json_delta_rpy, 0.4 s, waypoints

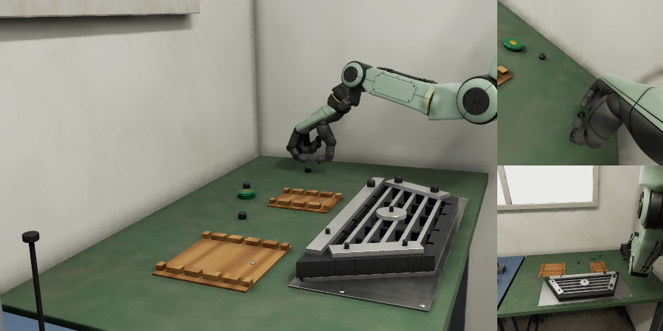R 702 -297 30, -1 1 -100, 99 -13 -1, 14, tips 22 33 129, 23 80 131, 8 52 89, -13 48 80. Base. Camera 387 1175 417, 31 -92 -25, -95 -31 -4

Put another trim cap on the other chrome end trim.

{"arm": {"position": {"x": 15.5, "y": -21.8, "z": -3.2}, "rotation": {"roll": -0.5, "pitch": -0.6, "yaw": -0.1}, "thumb": {"thumb_x": 0.5, "thumb_y": -0.2, "thumb_z": 0.6}, "index": {"index_x": 0.0, "index_y": 0.0, "index_z": -0.1}, "middle": {"middle_x": 0.0, "middle_y": 0.0, "middle_z": 0.1}, "ring": {"ring_x": 0.0, "ring_y": 0.0, "ring_z": -0.6}}}
